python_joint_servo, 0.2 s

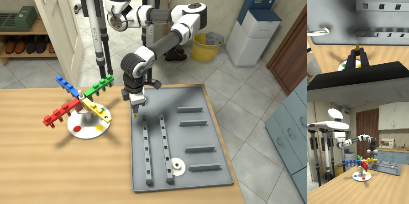R joints -65 105 89 117 77 84 25, 672 43 118, 1 0 -100, 97 24 1, 14. Torso joints 657. Base. Camera 1158 36 761, -62 11 -78, 10 99 5
arm.servo_j([-1.141, 1.829, 1.554, 2.040, 1.337, 1.459, 0.443])
arm.gripper.move(0.014)
torso.move(0.657)
base.move(0.000, 0.000, 0.000)

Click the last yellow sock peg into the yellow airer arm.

arm.servo_j([-1.138, 1.852, 1.483, 2.014, 1.282, 1.516, 0.609])
arm.gripper.move(0.000)
